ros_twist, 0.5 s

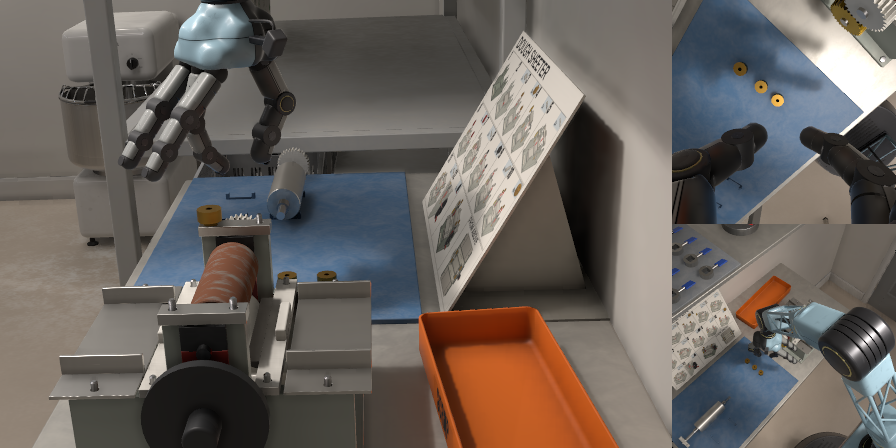R 640 -7 193, 1 1 -100, -73 -68 -2, 31, tips 0 -29 176, 30 125 157, 0 26 178, -30 125 157. Camera 892 -1083 503, -12 93 -35, 99 12 -4

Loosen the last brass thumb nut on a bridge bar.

twist: {linear: {x: 0.008, y: -0.230, z: 0.081}, angular: {x: 0.01, y: 0.01, z: -1.66}}
gripper: {position: 0.032}
thumb: {thumb_x: 0.000, thumb_y: 0.000, thumb_z: 0.000}
index: {index_x: 0.000, index_y: 0.000, index_z: 0.000}
middle: {middle_x: 0.000, middle_y: 0.000, middle_z: 0.000}
ring: {ring_x: 0.000, ring_y: 0.000, ring_z: 0.000}
